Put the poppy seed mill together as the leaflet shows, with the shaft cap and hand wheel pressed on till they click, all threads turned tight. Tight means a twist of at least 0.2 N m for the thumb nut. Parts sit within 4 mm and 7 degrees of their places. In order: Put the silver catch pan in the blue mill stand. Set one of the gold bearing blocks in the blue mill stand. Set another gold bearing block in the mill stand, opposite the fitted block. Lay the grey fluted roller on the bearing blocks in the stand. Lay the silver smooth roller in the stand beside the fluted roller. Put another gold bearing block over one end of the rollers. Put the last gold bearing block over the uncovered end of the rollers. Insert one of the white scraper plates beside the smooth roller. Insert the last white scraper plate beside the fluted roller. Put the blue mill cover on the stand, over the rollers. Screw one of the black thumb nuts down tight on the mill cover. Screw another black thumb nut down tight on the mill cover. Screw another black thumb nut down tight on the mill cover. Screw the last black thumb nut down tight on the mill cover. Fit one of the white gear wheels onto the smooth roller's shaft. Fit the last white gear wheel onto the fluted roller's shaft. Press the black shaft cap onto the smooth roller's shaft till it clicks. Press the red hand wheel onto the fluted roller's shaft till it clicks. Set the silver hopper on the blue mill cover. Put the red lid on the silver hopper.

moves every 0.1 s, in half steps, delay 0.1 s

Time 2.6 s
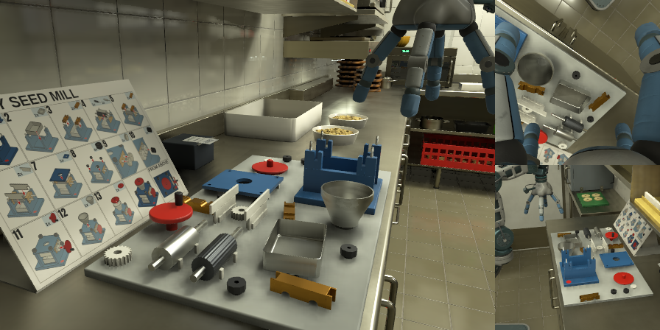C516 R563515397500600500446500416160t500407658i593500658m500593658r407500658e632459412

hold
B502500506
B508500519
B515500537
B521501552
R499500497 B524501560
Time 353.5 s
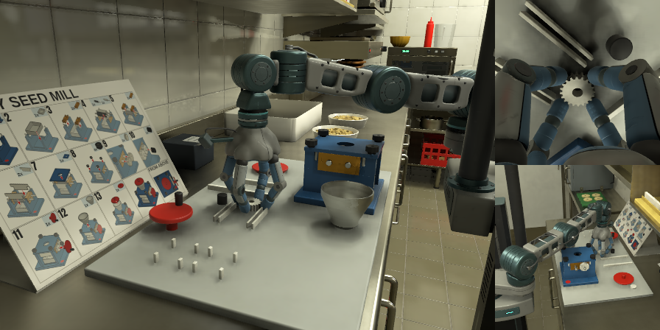C516 R501575442500600500547500589039t500471658i529500658m500529658r471500658e569519463

Rt500501500i497500500m500497500r506500500
Rt500506498i490500496m500490496r510500496
Rt500513494i480500490m500480490r519500490
Rt500519490i471500484m500472484r528500484
R500498500t500518491r527500485
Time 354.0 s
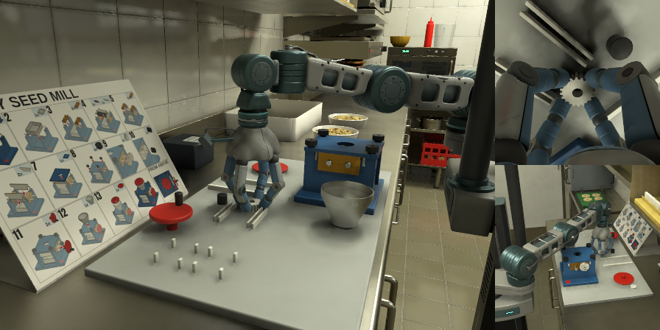C516 R501575442500600500547500589031t500475657i526500658m500525658r475500657e569519463

R500492500i473500485
R500486500500496500500t500516492
R500478500500484500500
R501470498500468500500
R501466498500452500500
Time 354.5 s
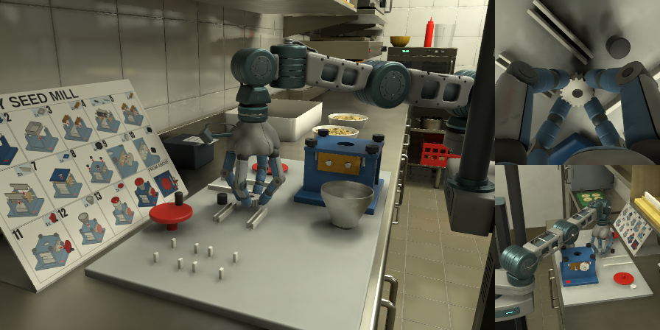C516 R501571442500600500535500594031t500475657i525500657m500525657r475500657e569515463

R502470501500440500500
R501476503500438500500
R500482500500448500500
R501488498498464499500
R500494500498480499500
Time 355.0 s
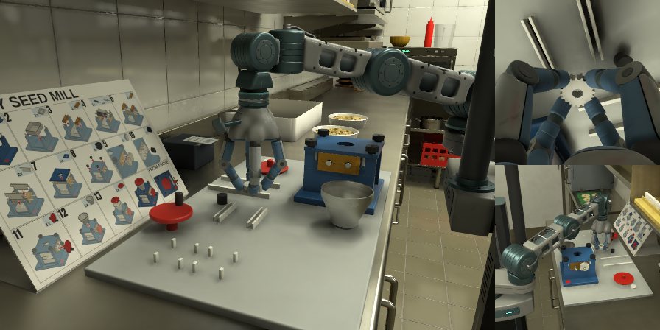C516 R501565442500600500488500599031t500475656i525500657m500525657r475500657e568509464

hold
hold
R500498500500500500500
hold
B502500500
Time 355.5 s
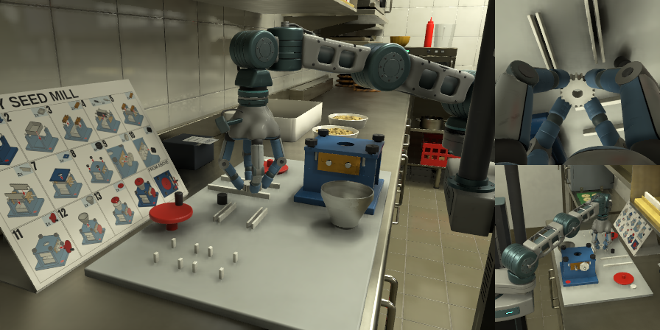C516 R501565442500600500484500599031t500475656i525500657m500525657r475500657e568508464

B509500500
B520500500
B531500500
B540500500
B548500500
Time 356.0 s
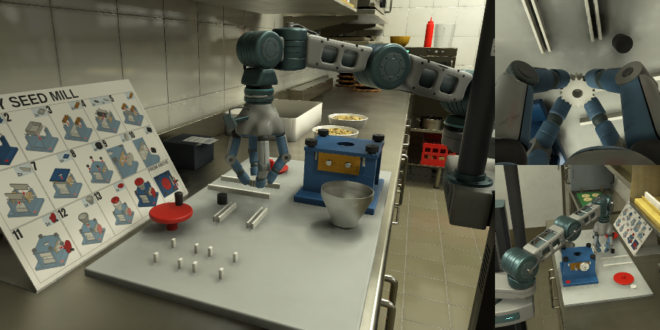C516 R506565454500600500485500599031t500475656i525500657m500525657r475500657e573508476

B555500501
B560500501
B564500501
B566500501
B565500501
